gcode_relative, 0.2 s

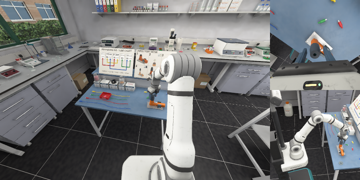R 600 -11 970, 0 1 -100, 59 -81 0, 57. Base. Head 0 40. Camera 9 150 1546, 77 0 -64, 0 -100 0

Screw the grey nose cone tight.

G91 G1 X-3.4 Y0.0 Z35.8 A0.0 B-2.9 C0.0 S70.1
